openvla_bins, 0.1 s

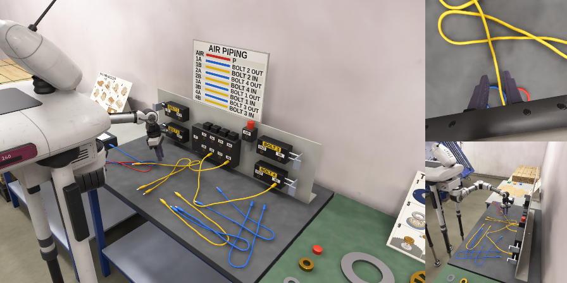R -263 78 1565, 17 89 43, -8 45 -89, 26. Base. Camera 1705, 4 -89 -46

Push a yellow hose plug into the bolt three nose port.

129 133 130 128 129 128 60 128 128 128
